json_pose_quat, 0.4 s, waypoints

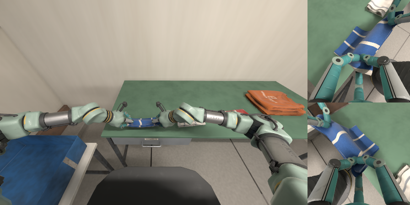R 494 -16 962, 41 50 -76, 43 -84 -32, 3, tips 0 -10 144, 6 -2 141, -10 6 144. L 494 142 962, 41 -50 -76, -43 -84 33, 3, tips 0 11 144, 6 -1 143, -9 -5 144. Base. Head 0 42. Camera 110 1 1464, 74 0 -67, 0 -100 0
{"right": {"position": [0.494, -0.016, 0.962], "rotation": [0.225, -0.922, -0.169, -0.265], "gripper": 0.003, "thumb": [0.000, -0.010, 0.144], "index": [0.006, -0.002, 0.141], "middle": [-0.010, 0.006, 0.144]}, "left": {"position": [0.494, 0.142, 0.962], "rotation": [0.224, 0.923, -0.167, 0.264], "gripper": 0.003, "thumb": [0.000, 0.011, 0.144], "index": [0.006, -0.001, 0.143], "middle": [-0.009, -0.005, 0.144]}, "base": [0.000, 0.000, 0.000], "head": [0.001, 0.733]}

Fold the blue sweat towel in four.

{"right": {"position": [0.501, -0.016, 1.028], "rotation": [0.195, -0.938, -0.146, -0.246], "gripper": 0.030, "thumb": [0.000, 0.016, 0.125], "index": [-0.023, -0.013, 0.116], "middle": [0.022, -0.013, 0.114]}, "left": {"position": [0.501, 0.143, 1.028], "rotation": [0.196, 0.938, -0.143, 0.246], "gripper": 0.031, "thumb": [0.000, -0.016, 0.125], "index": [-0.024, 0.013, 0.114], "middle": [0.024, 0.014, 0.113]}}
